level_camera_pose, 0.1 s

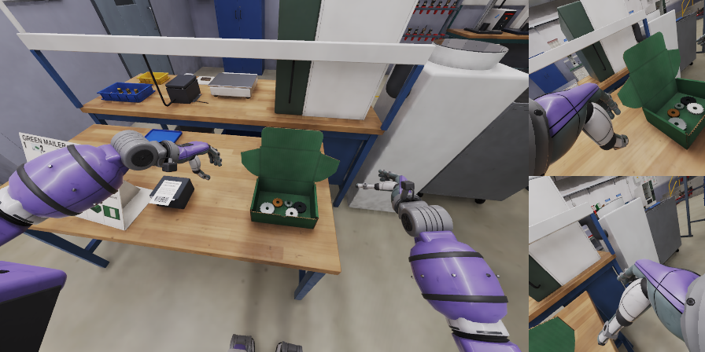R 366 450 402, -44 50 75, 86 0 50, 96, tips 15 -12 123, 21 106 124, 4 106 125, -12 107 122. L -168 404 403, 27 96 10, -44 21 -87, 42, tips 15 -18 124, 21 -75 125, 4 -75 126, -13 -76 122. Base. Head 7 47. Camera 626, 0 73 68, 100 0 0
R592612350456550575586500550096t500500500i500500500m500500500r500500500 L458601351527596510456521413042t500500500i500500500m500500500r500500500 B500500500 E500500

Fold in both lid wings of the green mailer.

L464600359545587520485529405042i500501500m500501500r500501500 E499500
